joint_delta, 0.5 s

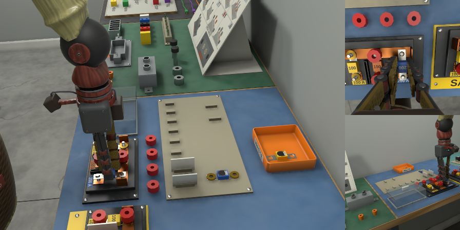R joints -4 7 45 105 0 23 -8, 457 33 54, 0 0 -100, 23 -97 0, 18. Torso joints 302. Camera 696 -511 583, -15 81 -57, 99 15 -4

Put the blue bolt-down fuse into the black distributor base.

R500509507496499487501515
